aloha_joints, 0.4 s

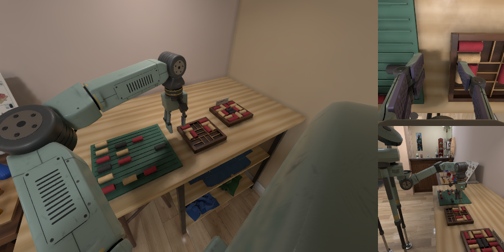R joints -7 109 82 96 70 96 104, 594 -349 78, 0 0 -100, -25 -97 0, 54. Torso joints 595. Base. Camera 217 -59 473, 55 -53 -65, -70 -72 0
[-0.128, 1.899, 1.423, 1.674, 1.229, 1.674, 1.811, 0.45, 0.595, 0.000, 0.000, 0.000]

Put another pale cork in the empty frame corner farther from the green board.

[-0.393, 1.870, 1.361, 1.801, 1.228, 1.699, 1.937, 0.45, 0.595, 0.000, 0.000, 0.000]
